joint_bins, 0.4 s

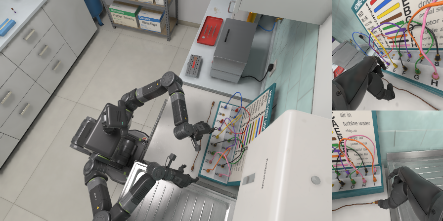R joints 139 37 -100 110 -108 66 -63, 590 -56 139, 27 53 -80, 91 -41 3, 49, tips 16 3 124, 15 90 125, 7 44 74, -10 40 66, -21 39 60. L joints 142 25 -103 91 79 -103 107, 603 159 143, 14 2 -99, -65 -75 -11, 28, tips 16 -18 109, 16 -78 110, 7 -43 74, -10 -40 66, -21 -39 59. Torso joints 113. Base. Camera 594 -217 1222, -21 38 -90, 93 36 -7

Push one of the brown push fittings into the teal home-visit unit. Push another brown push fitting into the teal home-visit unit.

133 108 122 117 140 144 104 129 128 128 128 128 128 128 128 128 128 128 128 128 128 128 128 134 149 117 147 120 128 82 127 129 135 137 127 123 136 128 128 128 128 128 128 128 128 128 128 128 128 128
